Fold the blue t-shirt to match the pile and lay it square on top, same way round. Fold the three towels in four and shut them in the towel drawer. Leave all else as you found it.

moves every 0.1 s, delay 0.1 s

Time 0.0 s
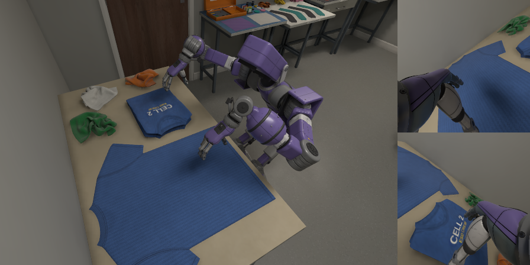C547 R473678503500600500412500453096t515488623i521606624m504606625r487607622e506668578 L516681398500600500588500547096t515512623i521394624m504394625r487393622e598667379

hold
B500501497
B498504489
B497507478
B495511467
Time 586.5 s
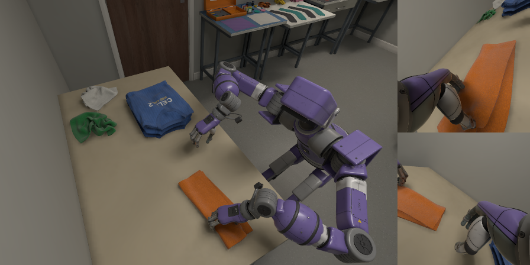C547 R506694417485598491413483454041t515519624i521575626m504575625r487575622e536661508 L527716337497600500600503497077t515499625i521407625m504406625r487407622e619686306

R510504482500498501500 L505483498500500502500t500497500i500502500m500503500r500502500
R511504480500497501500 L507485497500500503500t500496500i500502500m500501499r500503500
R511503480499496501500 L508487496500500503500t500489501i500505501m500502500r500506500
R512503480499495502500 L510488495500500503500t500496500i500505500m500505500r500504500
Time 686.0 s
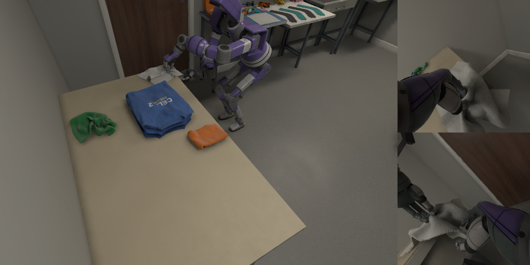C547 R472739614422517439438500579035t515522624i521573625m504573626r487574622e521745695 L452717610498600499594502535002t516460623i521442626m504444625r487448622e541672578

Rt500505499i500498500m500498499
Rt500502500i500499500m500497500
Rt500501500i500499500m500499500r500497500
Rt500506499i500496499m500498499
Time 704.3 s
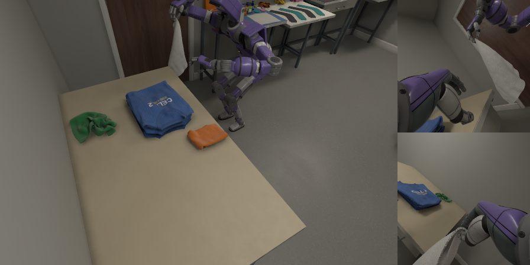C547 R464648649475594476432465435000t517543622i521556625m504554624r487551622e474659733 L498696579440574530566567467051t515486625i521420625m504420625r487419622e615680559

hold
hold
hold
hold
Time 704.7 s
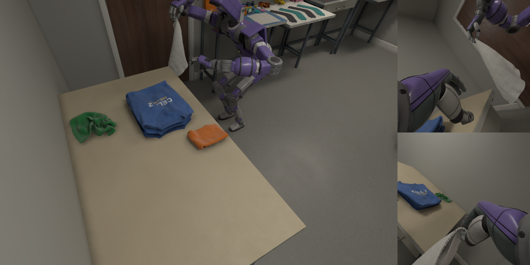C547 R464648649475594476432465435000t517543622i521556625m504554624r487551622e474659733 L498696579440574530566567467051t515486625i521420625m504420625r487419622e615680559

hold
hold
hold
hold
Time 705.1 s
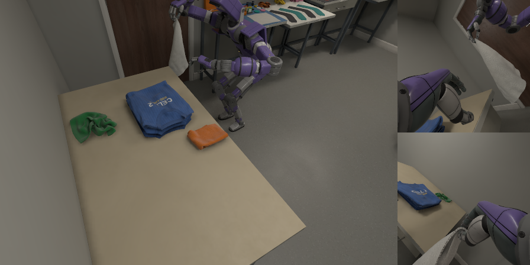C547 R464648649475594476432465435000t517543622i521556625m504554624r487551622e474659733 L498696579440574530566567467051t515486625i521420625m504420625r487419622e615680559

hold
hold
hold
hold
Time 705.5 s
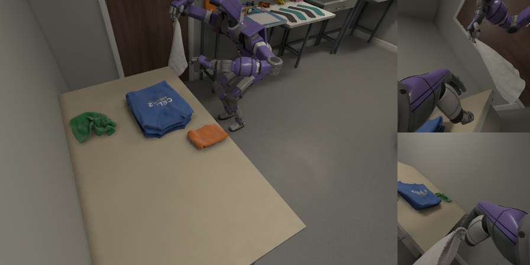C547 R464648649475594476432465435000t517543622i521556625m504554624r487551622e474659733 L498696579440574530566567467051t515486625i521420625m504420625r487419622e615680559

hold
hold
hold
hold
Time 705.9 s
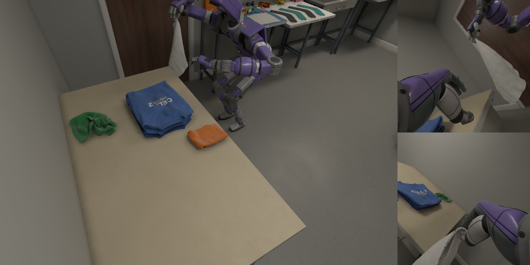C547 R464648649475594476432465435000t517543622i521556625m504554624r487551622e474659733 L498696579440574530566567467051t515486625i521420625m504420625r487419622e615680559

hold
hold
hold
hold
hold
